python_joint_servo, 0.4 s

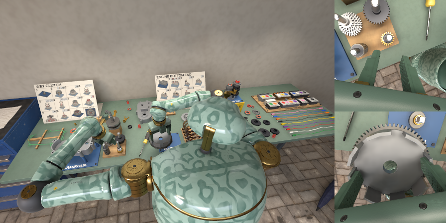R joints 114 -9 -93 90 -110 103 -134, 365 123 182, 4 -1 -100, 33 -94 2, 95. L joints 85 98 -70 127 123 -88 20, 383 399 171, 28 -19 -94, -57 -82 0, 33. Torso joints 302. Base. Camera -191 174 865, 74 -12 -67, -17 -99 -1
right.servo_j([1.982, -0.156, -1.622, 1.567, -1.912, 1.806, -2.335])
right.gripper.move(0.095)
left.servo_j([1.482, 1.711, -1.221, 2.217, 2.144, -1.541, 0.355])
left.gripper.move(0.033)
torso.move(0.302)
base.move(0.000, 0.000, 0.000)

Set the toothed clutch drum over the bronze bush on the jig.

right.servo_j([1.908, -0.048, -1.662, 1.585, -1.971, 1.781, -2.002])
right.gripper.move(0.110)
left.servo_j([1.482, 1.712, -1.221, 2.218, 2.144, -1.540, 0.355])
